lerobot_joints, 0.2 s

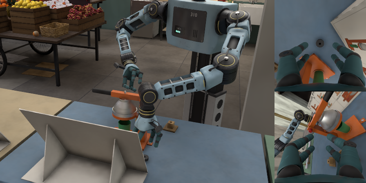R joints 10 66 -56 126 -122 -1 -42, 397 -66 210, 52 81 -26, 25 -44 -87, 32, tips 18 -24 131, 19 24 131, -19 24 131, -19 -24 131. L joints 60 26 -76 61 -114 77 24, 555 187 75, 0 0 -100, 98 -18 0, 61, tips 19 39 131, 19 -38 131, -19 -39 131, -19 39 131. Torso joints 834. Base. Camera 1237 859 719, -63 -67 -40, -74 67 3
{"right_j1.pos": 10.2, "right_j2.pos": 65.5, "right_j3.pos": -55.7, "right_j4.pos": 125.9, "right_j5.pos": -121.6, "right_j6.pos": -1.2, "right_j7.pos": -42.0, "right_grip.pos": 29, "right_thumb_x.pos": 18.4, "right_thumb_y.pos": -24.5, "right_thumb_z.pos": 130.6, "right_index_x.pos": 18.6, "right_index_y.pos": 24.2, "right_index_z.pos": 130.6, "right_middle_x.pos": -18.6, "right_middle_y.pos": 23.8, "right_middle_z.pos": 130.9, "right_ring_x.pos": -18.6, "right_ring_y.pos": -24.0, "right_ring_z.pos": 130.9, "left_j1.pos": 59.5, "left_j2.pos": 25.9, "left_j3.pos": -76.1, "left_j4.pos": 60.9, "left_j5.pos": -114.1, "left_j6.pos": 76.6, "left_j7.pos": 24.3, "left_grip.pos": 55, "left_thumb_x.pos": 18.6, "left_thumb_y.pos": 38.8, "left_thumb_z.pos": 131.0, "left_index_x.pos": 18.6, "left_index_y.pos": -38.5, "left_index_z.pos": 131.4, "left_middle_x.pos": -18.6, "left_middle_y.pos": -39.1, "left_middle_z.pos": 131.2, "left_ring_x.pos": -18.6, "left_ring_y.pos": 39.5, "left_ring_z.pos": 131.3, "t1.pos": 834.1, "forward.pos": 0.0, "left.pos": 0.0, "turn_left.pos": 0.0}

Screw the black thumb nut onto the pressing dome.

{"right_j1.pos": 9.7, "right_j2.pos": 65.4, "right_j3.pos": -55.2, "right_j4.pos": 126.0, "right_j5.pos": -121.6, "right_j6.pos": -1.0, "right_j7.pos": -42.1, "right_grip.pos": 29, "right_thumb_x.pos": 18.4, "right_thumb_y.pos": -24.8, "right_thumb_z.pos": 130.5, "right_index_x.pos": 18.6, "right_index_y.pos": 24.4, "right_index_z.pos": 130.6, "right_middle_x.pos": -18.6, "right_middle_y.pos": 24.0, "right_middle_z.pos": 130.9, "right_ring_x.pos": -18.6, "right_ring_y.pos": -24.3, "right_ring_z.pos": 131.0, "left_j1.pos": 59.6, "left_j2.pos": 25.9, "left_j3.pos": -76.1, "left_j4.pos": 60.8, "left_j5.pos": -114.1, "left_j6.pos": 76.6, "left_j7.pos": 24.2, "left_grip.pos": 55, "left_thumb_x.pos": 18.6, "left_thumb_y.pos": 39.2, "left_thumb_z.pos": 131.4, "left_index_x.pos": 18.6, "left_index_y.pos": -38.8, "left_index_z.pos": 131.4, "left_middle_x.pos": -18.6, "left_middle_y.pos": -39.8, "left_middle_z.pos": 131.1, "left_ring_x.pos": -18.6, "left_ring_y.pos": 39.7, "left_ring_z.pos": 131.3, "t1.pos": 834.1, "forward.pos": 0.0, "left.pos": 0.1, "turn_left.pos": 0.0}
